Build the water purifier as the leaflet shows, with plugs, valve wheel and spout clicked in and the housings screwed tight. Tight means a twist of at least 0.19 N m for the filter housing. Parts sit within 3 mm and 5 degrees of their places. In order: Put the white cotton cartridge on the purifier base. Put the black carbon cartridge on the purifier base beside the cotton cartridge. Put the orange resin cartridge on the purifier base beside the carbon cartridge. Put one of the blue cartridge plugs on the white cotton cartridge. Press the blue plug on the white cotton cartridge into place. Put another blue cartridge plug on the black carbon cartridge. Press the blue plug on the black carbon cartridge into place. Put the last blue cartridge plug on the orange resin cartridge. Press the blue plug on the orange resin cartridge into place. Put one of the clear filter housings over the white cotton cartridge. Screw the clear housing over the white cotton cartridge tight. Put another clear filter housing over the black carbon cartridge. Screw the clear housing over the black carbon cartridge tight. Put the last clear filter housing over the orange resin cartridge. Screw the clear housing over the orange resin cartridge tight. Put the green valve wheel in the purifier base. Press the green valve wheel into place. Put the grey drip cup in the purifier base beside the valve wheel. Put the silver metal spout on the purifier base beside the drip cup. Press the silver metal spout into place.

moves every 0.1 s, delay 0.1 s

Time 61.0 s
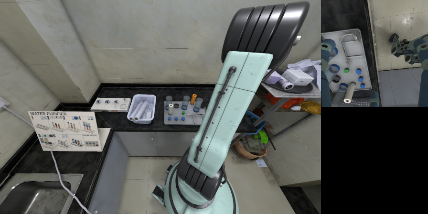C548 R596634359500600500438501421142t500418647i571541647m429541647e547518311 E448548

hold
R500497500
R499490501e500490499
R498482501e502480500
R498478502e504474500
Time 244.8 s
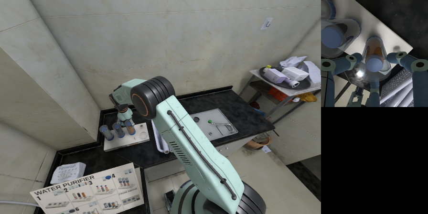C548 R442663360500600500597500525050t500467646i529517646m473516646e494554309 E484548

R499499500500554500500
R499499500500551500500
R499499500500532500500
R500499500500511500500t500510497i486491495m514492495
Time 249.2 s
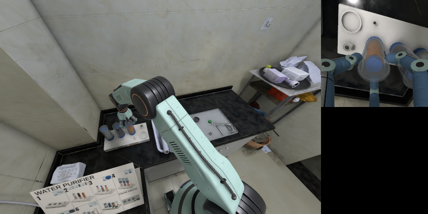C548 R442663360500600500400500502050t500467646i528516646m471516646e494554309 E484548

R500500500500545500500
R500500500500552500500
R500499500500553500500
R500499499501553500500
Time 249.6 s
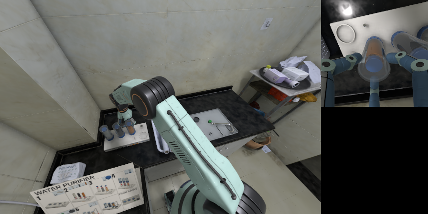C548 R442663360500600500415500553050t500467646i528516646m471517646e494554309 E484548

R500500499501553499500
R500499499500554500500
R500499500500554500500
R500499500500554500500
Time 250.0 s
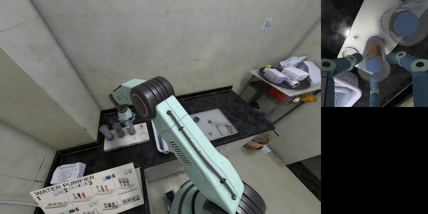C548 R442663360500600500479500598050t500467646i528516646m471517646e494554309 E484548

R500499499500553500500
R500499499500553500500
R500499499500554499500
R500499499500554499500i483491493m517488493
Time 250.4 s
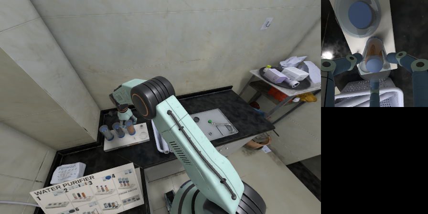C548 R442664360500600500556500583050t500467646i529516646m472517646e494554309 E484548

R500499499501553500500
R500499499501554500500
R500499499500554500500
R500499499500553500500
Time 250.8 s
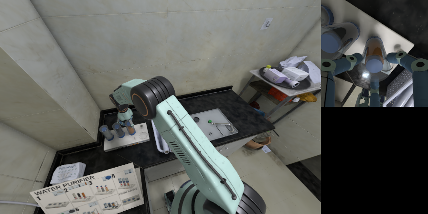C548 R442664360500600500599500516050t500467646i529516646m472517646e494554309 E484548

R499499499500550499500i481492493m515487493
R499499500500531499500i479494493m513485494
R500499500500512500500
Ri476498493m509481494
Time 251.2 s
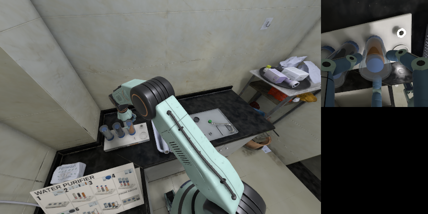C548 R442664360500600500588500453050t500467646i532513646m476521645e494554309 E484548

R500499500
Ri476500493m509479494
hold
Ri476501493m509478493
R500498499
Ri476502493m509476493
hold
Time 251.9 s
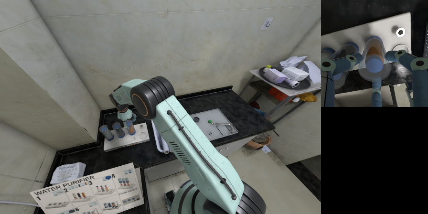C548 R442664360500600500588500452050t500467646i530514646m475520646e494554309 E484548

hold
Rt500507498i489498497m506489497
Rt500501500i501499500m500501500
Rt500498500i502500500m498502500
Rt500496500i503502500m496502500
R500499500t500493500i505505500m491503500
Ri505507500m492501500
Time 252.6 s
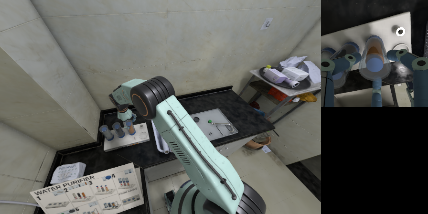C548 R442663360500600500587500451054t500465646i533514646m473521646e494554309 E484548

Ri503505500m493500500
R500500500i500503500m497499500
Rm498499500
Rm499499500
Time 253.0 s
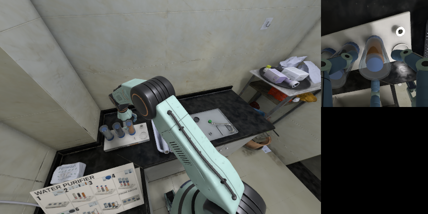C548 R442663360500600500587500450067t500459646i537521646m464522646e494554309 E484548

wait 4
R500501500
hold
hold
hold
R500490500
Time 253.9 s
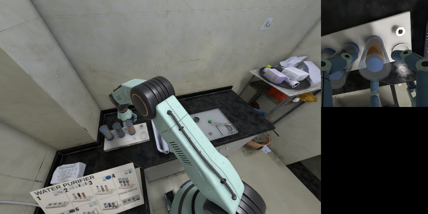C548 R442663360500600500587500450067t500459646i536521646m464521646e494554309 E484548

R502479501
R513472502500497500500
R527473505500493500500t500505500i495497500m505497500
R543482508500489499500t500511500i490494500m510494500
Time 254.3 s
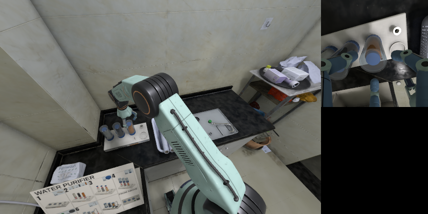C548 R444656361500600500588500452067t500459646i536521646m464521646e497549307 E484548

R555494510500486499500t500512500i490494500m510494500
R559500511501485499500t500501500i498499500m502499500
R560500511501485499500t500506499i492496498m508495498
R558501511500485499500t500501500i498499500m502499500
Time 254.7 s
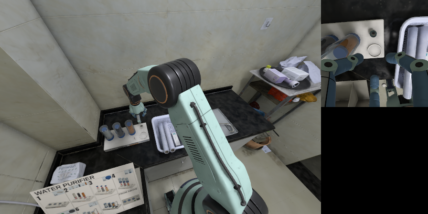C548 R466651365501600501595500470047t500469646i528516646m473516646e509539307 E484548

R559503511500485499500t500509498i491495497m509494497
R560505511501485498500t500501501i499500501m500500501
R559506511501485498500t500504499i495497499m505497499
R559509511500485498500t500498501i503502502m498502502
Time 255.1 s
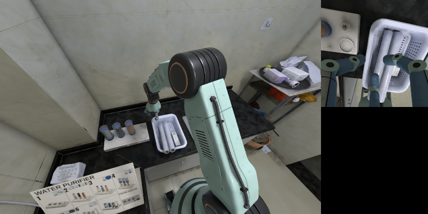C548 R492652369501600503600499492035t500474645i522513645m478512645e521534308 E484548

R557511511500485499500i502501501m498501501
R557513510501485499500
R558515510501485498500
R557516510501486498500
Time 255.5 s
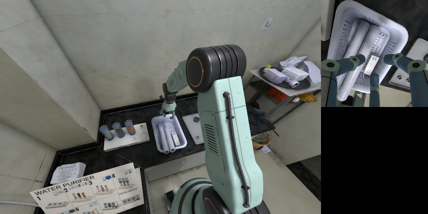C548 R518657374502600504599498515039t500472646i524514646m476514646e532534312 E484548

R557517511501486498500
R556518511500485498500
R555518510500485498500
R555519510501486499500
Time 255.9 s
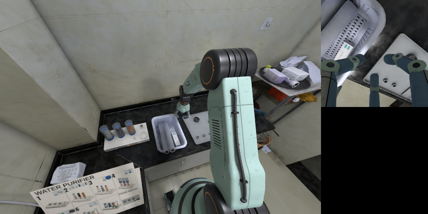C548 R544665378503600505593495536040t500472646i524514646m476514646e543538318 E484548

R556519510501486498500
R557518511501486498500
R556518510501486498500
R556519510500485498500
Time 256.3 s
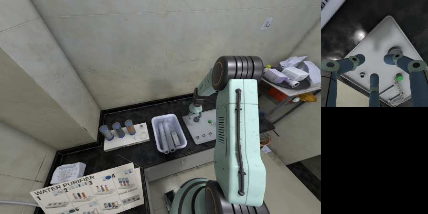C548 R568673383504600506583493555040t500472646i524514646m476514646e556545323 E484548

R556518510500485498500
R555518510501486498500
R555519510501486498500
R551520510501487498500
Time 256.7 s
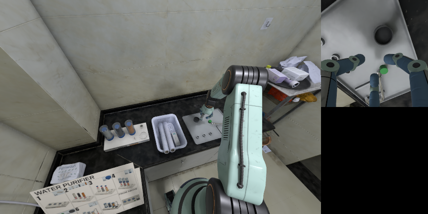C548 R590680387504600507571492570040t500472646i524514646m476514646e570555327 E484548

R544520508500489498500
R529520505500492498500
R515518503
R504510501501499499500
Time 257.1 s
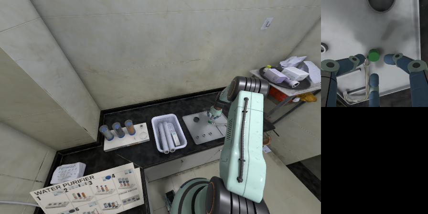C548 R612690390505600508556490583040t500472646i524514646m476514646e581567330 E484548

R501503500
R500500500
R500500500500500500500
R499502500
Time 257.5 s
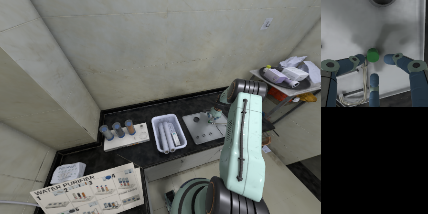C548 R613693391506599509555489583040t500472646i524514646m476514646e582569331 E484548

R499509500
R499516499
R500519499
R500518500
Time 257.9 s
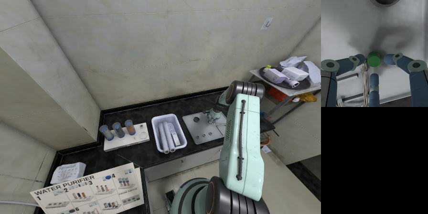C548 R613697390506599509555490583040t500472646i524514646m476514646e582572332 E484548

R500511500
hold
hold
Rt500505500i495497500m505497500
Rt500511500i490494500m510494500
